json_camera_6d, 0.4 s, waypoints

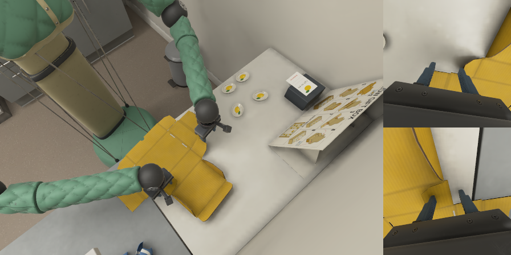R -113 251 945, 11 42 90, -66 71 -25, 55. L 74 29 996, 10 42 90, -65 71 -26, 56. Base. Camera 967, -10 -42 -90
{"right": {"position": [-0.113, 0.251, 0.945], "rotation": [0.748, 0.563, -0.351, -0.655, 0.712, -0.253], "gripper": 0.055}, "left": {"position": [0.074, 0.029, 0.996], "rotation": [0.754, 0.560, -0.344, -0.650, 0.715, -0.259], "gripper": 0.056}, "base": [0.000, 0.000, 0.000]}

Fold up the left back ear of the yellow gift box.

{"right": {"position": [-0.113, 0.253, 0.952], "rotation": [0.747, 0.565, -0.350, -0.657, 0.707, -0.261], "gripper": 0.056}, "left": {"position": [0.040, 0.060, 0.973], "rotation": [0.752, 0.562, -0.344, -0.652, 0.709, -0.269], "gripper": 0.058}, "base": [0.000, 0.000, -0.001]}
